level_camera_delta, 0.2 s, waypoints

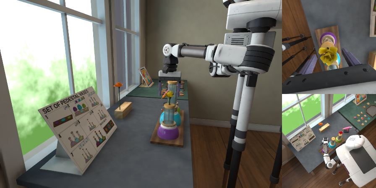R 147 224 845, -1 100 -2, -98 -1 21, 82. Base. Camera 1255, 0 26 97, 100 0 0

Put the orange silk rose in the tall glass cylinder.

R487464512
